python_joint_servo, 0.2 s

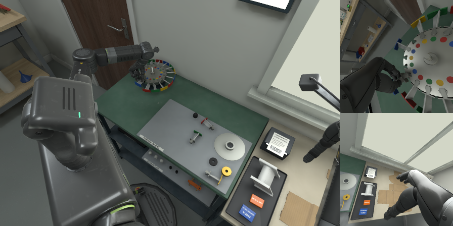R joints 120 45 -71 78 -98 102 -148, 502 -286 541, 0 0 -100, 100 0 0, 96, tips 15 -12 123, 21 106 124, 4 106 125, -13 107 122, -28 104 102. L joints 70 74 -78 80 71 -102 115, 369 561 106, -9 -31 -95, 42 -87 25, 1, tips 15 -38 124, 24 -53 126, 7 -55 125, -10 -43 56, -22 -42 51. Torso joints 342. Base. Camera 101 -289 943, 29 52 -80, 87 -50 -1
right.servo_j([2.097, 0.784, -1.235, 1.370, -1.715, 1.787, -2.587])
right.gripper.move(0.096)
right.move_thumb(0.015, -0.012, 0.123)
right.move_index(0.021, 0.106, 0.124)
right.move_middle(0.004, 0.106, 0.125)
right.move_ring(-0.013, 0.107, 0.122)
right.move_little(-0.028, 0.104, 0.102)
left.servo_j([1.223, 1.295, -1.364, 1.396, 1.245, -1.776, 2.015])
left.gripper.move(0.001)
left.move_thumb(0.015, -0.038, 0.124)
left.move_index(0.024, -0.053, 0.126)
left.move_middle(0.007, -0.055, 0.125)
left.move_ring(-0.010, -0.043, 0.056)
left.move_little(-0.022, -0.042, 0.051)
torso.move(0.342)
base.move(0.000, 0.000, 0.000)

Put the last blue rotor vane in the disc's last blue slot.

left.servo_j([1.217, 1.296, -1.363, 1.396, 1.246, -1.765, 2.015])
left.gripper.move(0.000)
left.move_thumb(0.019, -0.054, 0.118)
left.move_index(0.021, -0.044, 0.122)
left.move_middle(0.006, -0.047, 0.121)
left.move_ring(-0.011, -0.043, 0.055)
left.move_little(-0.021, -0.042, 0.051)
